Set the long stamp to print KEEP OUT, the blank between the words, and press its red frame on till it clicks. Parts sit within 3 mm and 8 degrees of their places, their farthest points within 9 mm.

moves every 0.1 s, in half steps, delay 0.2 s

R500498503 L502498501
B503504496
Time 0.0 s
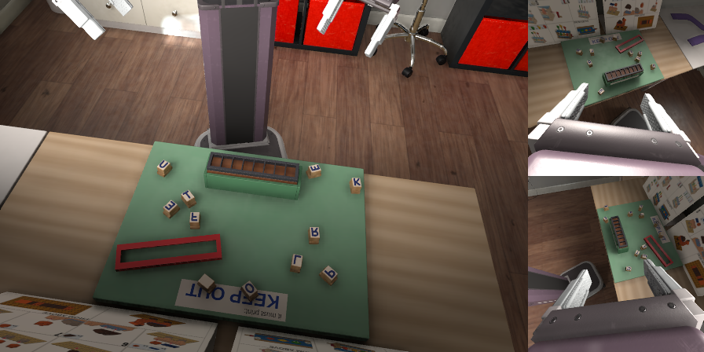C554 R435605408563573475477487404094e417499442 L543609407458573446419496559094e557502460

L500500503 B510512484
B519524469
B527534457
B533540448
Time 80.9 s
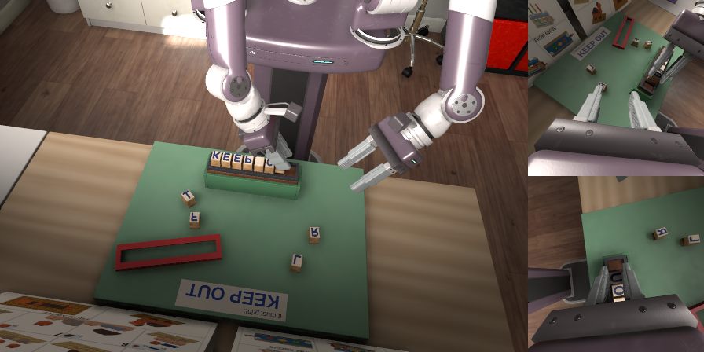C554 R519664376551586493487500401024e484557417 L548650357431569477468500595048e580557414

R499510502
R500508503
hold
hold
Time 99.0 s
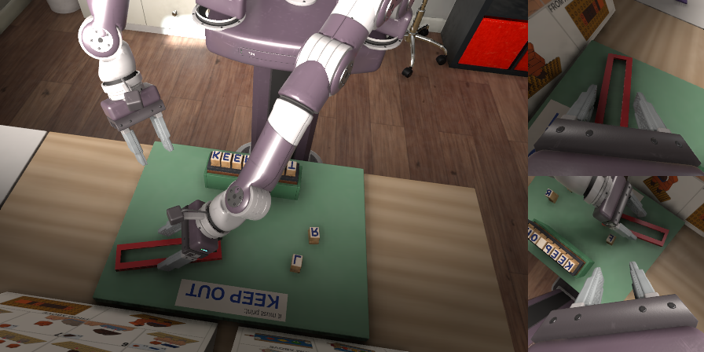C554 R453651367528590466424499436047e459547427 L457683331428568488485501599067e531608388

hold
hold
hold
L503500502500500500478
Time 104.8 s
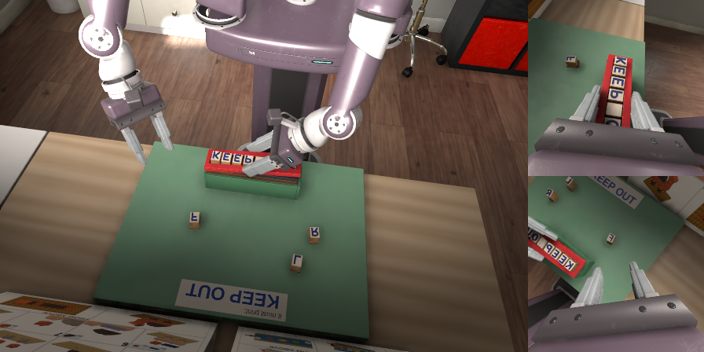C554 R453650367528590466424499436047e459547427 L499667378427568507511501599053e555569408

L502492504
L503490502
hold
hold
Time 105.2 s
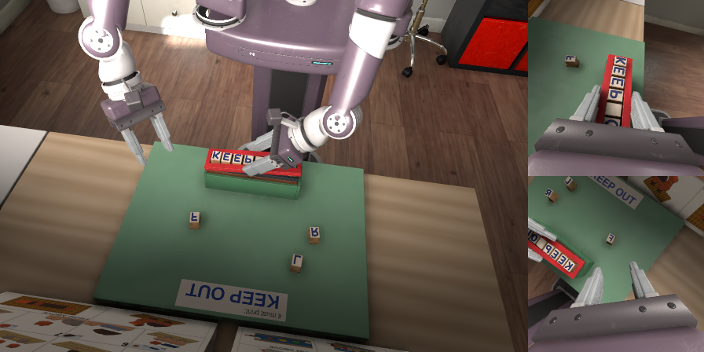C554 R453651367528590466424499435047e459547427 L499666379427568508510500599053e555568408

hold
hold
L503498500497502500500
L503500500
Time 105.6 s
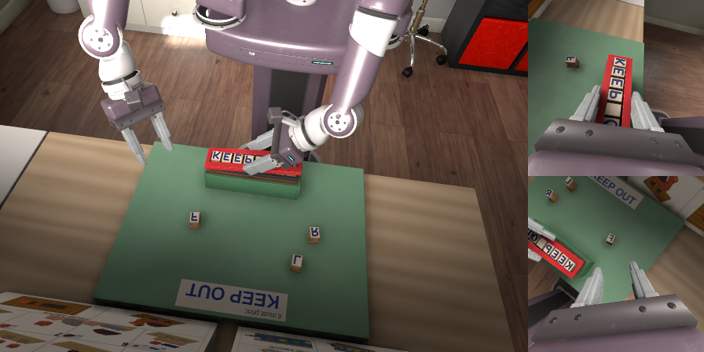C554 R453650367528590466424499436047e459547427 L499665379427568508511500599053e555568408

L502502501
L502506501
L502508501
L503508502
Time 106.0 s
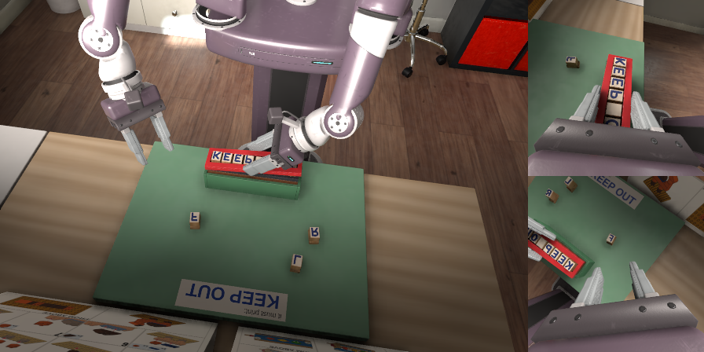C554 R453650367528590466424499436047e459547427 L499666378427568507511501599053e555569408

L503510502
L503510502
L503508502
hold
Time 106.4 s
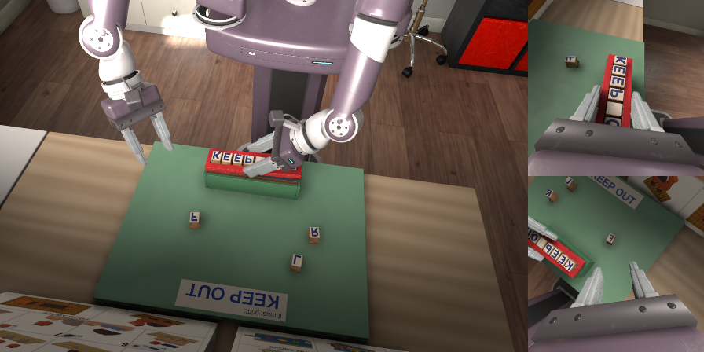C554 R453650367528590466424499436047e459547427 L499668378425566508511501599054e555570407

hold
L502506501
L502510501
L502510501
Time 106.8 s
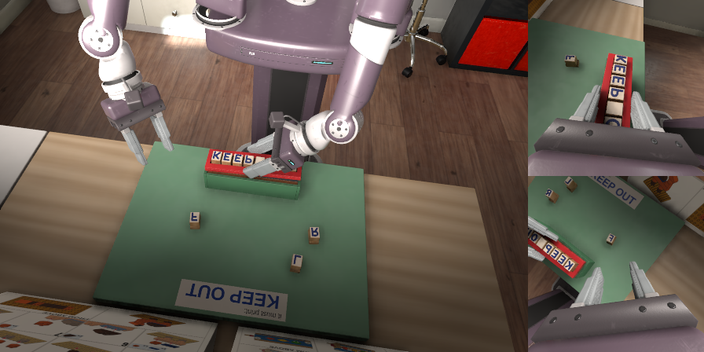C554 R453650367528590466424499436047e459547427 L499668378425566508511501599054e555571407

L503508502
hold
L502506504
hold
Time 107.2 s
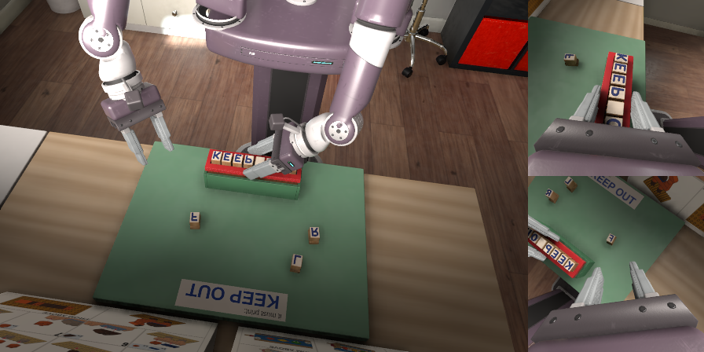C554 R453650367528590466424499436047e459547427 L499669378425566508512501599053e555571406

hold
hold
L500508503
L502514504
L502520504
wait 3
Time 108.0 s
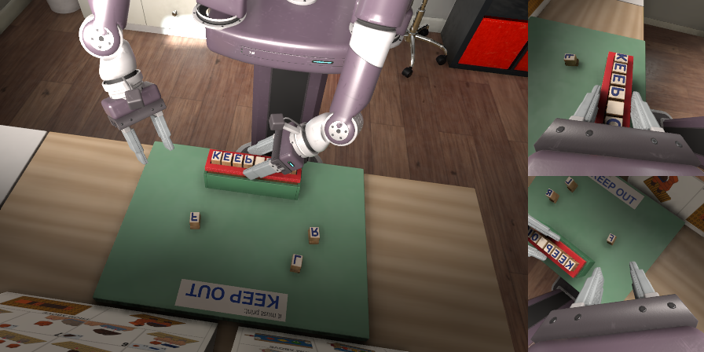C554 R453650367528590466424499436047e459547427 L499669378425566508512501599053e555572406

hold
L502524504
L502528504
hold
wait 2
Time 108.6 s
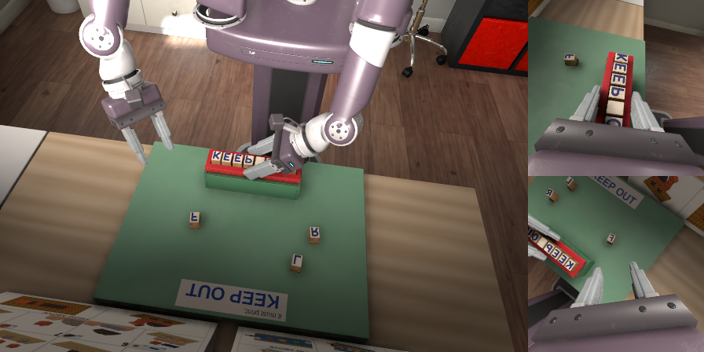C554 R453650368528590466424499436047e459547427 L499669378425566508512501599053e555572406

L502516504500500497500e498508506
L502504504e500500510
L502496504e503496510
L502488504498500499500
hold
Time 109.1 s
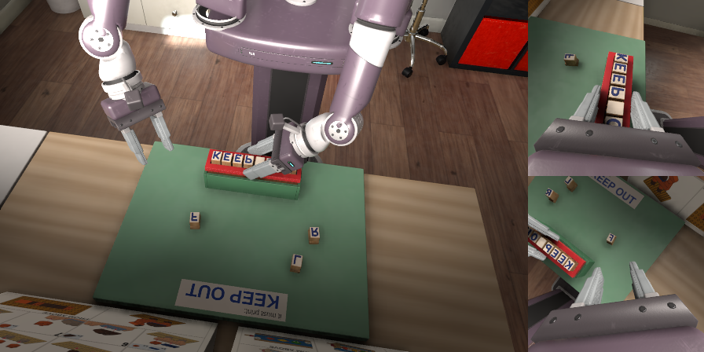C554 R453651367528590466424500435047e459547427 L499669378425566508512501599053e556572407

hold
hold
hold
hold
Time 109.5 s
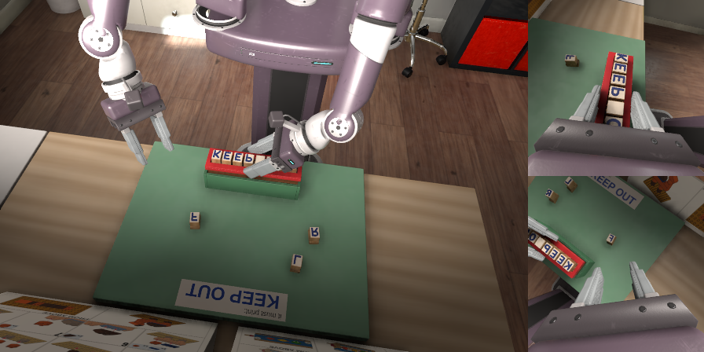C554 R453650367528590466424499436047e459547428 L499668378426567508512502599053e556571408

L500500503
L500502503
L502504501
L503502502502500501527
L503500502
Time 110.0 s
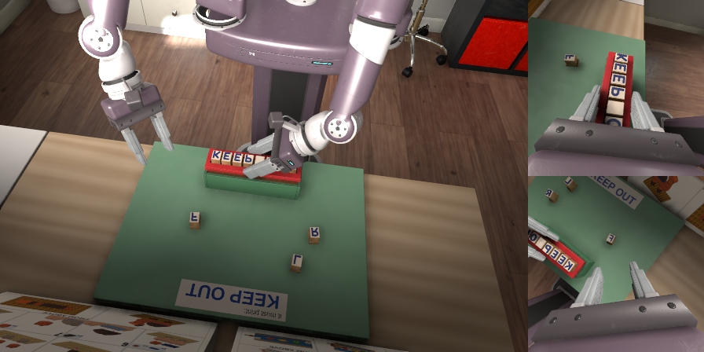C554 R453650367528590466424499436047e459547428 L499669378426567508512502599053e555571407

hold
hold
L502496501
L502486501
L502472501
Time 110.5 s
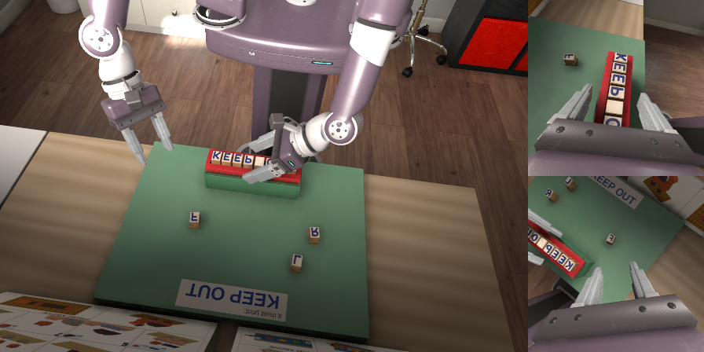C554 R453650367528590466424499436047e459547427 L499669378426566508512501599080e556572407

L502454501
L506440505
L526432512
L547430521
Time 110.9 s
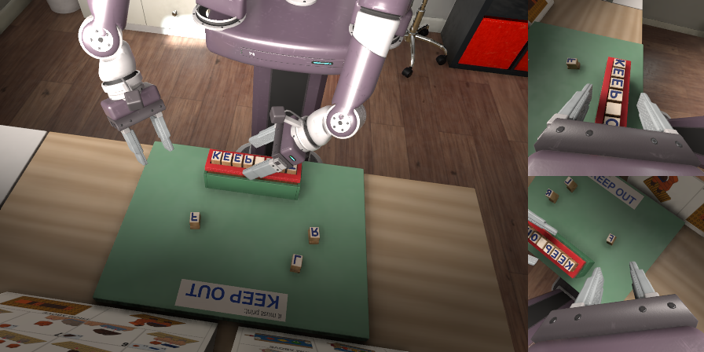C554 R453650367528590466424499435047e459547427 L500661378426566508511501599080e557564411

Re500502500 L564440529e536442532
L574452532
L568462530
L558472527
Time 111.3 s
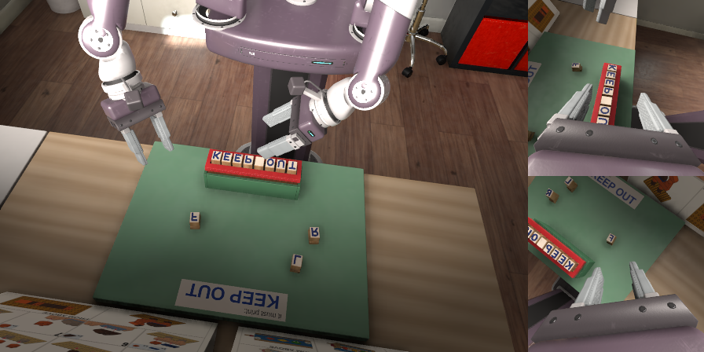C554 R453650367528590466424500435047e459547427 L511647383426566507511502599080e565552419

L538480519
L523486513
L512492507
hold
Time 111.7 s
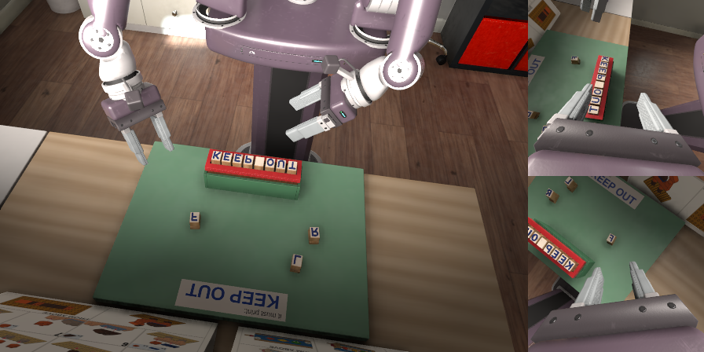C554 R453650367528590466424499435047e459547427 L522642388426566507511502599080e570548424

hold
Le496498495
hold
hold
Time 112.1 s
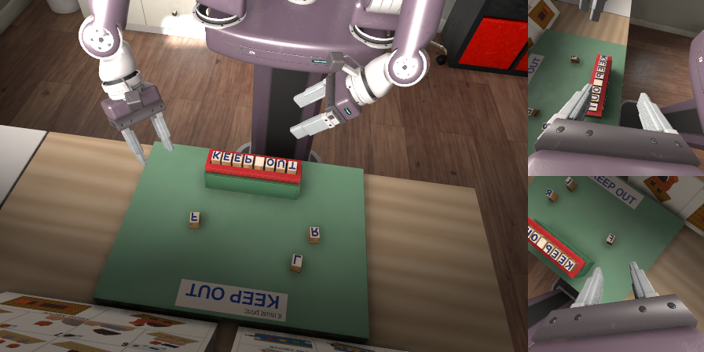C554 R453650367528590466424499436047e459547427 L523641388426566508512501599080e570548424

hold
hold
hold
hold
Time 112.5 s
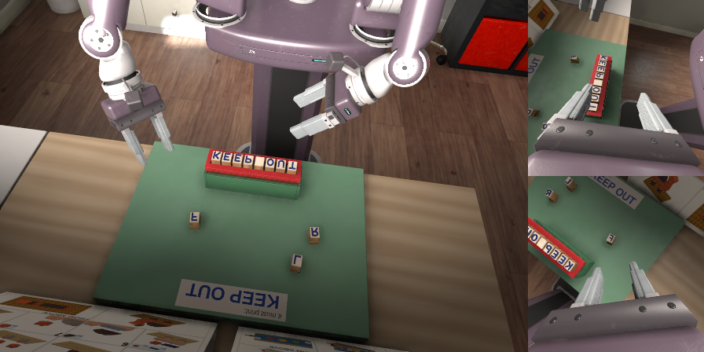C554 R453651367528590466424499436047e459547427 L523641388426566508512501599080e570548424

hold
hold
hold
hold
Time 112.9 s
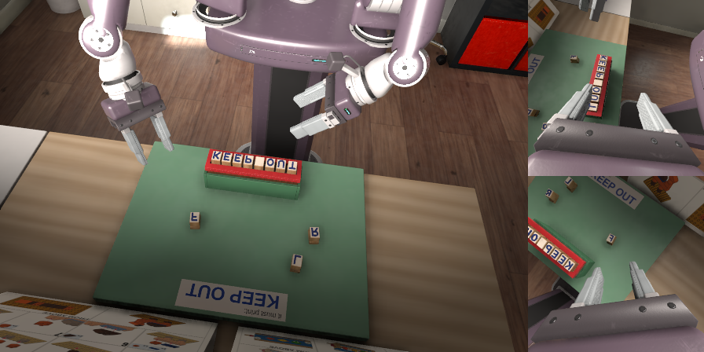C554 R453650367528590466424499436047e459547427 L523641388426566508512501599080e570548424

hold
hold
hold
hold
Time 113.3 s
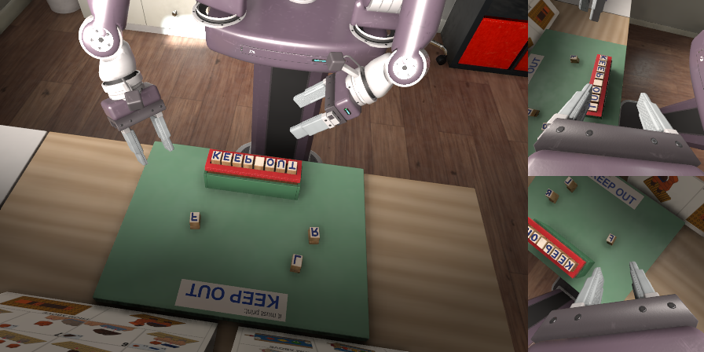C554 R453650367528590466424499436047e459547427 L523641388426566508512501599080e570548424

done
